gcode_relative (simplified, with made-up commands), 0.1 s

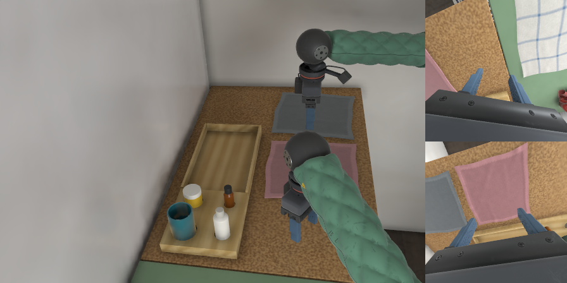R 839 93 195, 0 0 -100, -47 88 0, 90. L 664 419 142, 0 0 -100, 5 100 0, 57. Base. Camera 346 997 875, 56 -57 -59, -76 -64 -10

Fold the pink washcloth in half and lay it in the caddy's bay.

T1 G91 G1 X1.8 Y-3.8 Z-7.1 A-0.1 B0.0 C3.8 S85.0
T2 G91 G1 X6.0 Y-11.3 Z-5.8 A-0.1 B-0.1 C-2.8 S52.8
